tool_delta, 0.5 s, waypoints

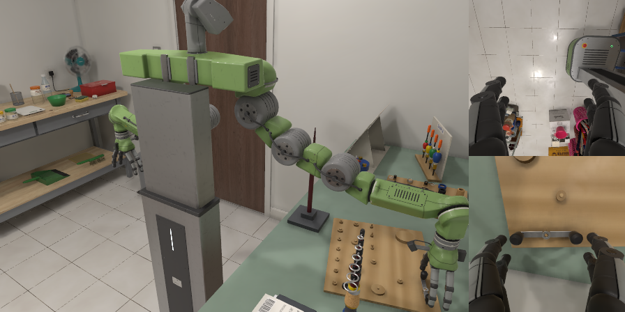R 560 773 762, 0 100 0, 31 0 95, 126, tips 18 -72 146, 18 73 147, -18 72 147, -18 -72 147. L -514 696 1443, 0 100 0, 83 0 -56, 126, tips 18 74 147, 18 -74 147, -18 -74 147, -18 74 147. Base. Camera 820, -1 41 91, 100 3 0

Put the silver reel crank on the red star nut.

R499499503501499499471t500508501i500492501m500491501r500507501 L500500500 B500500500
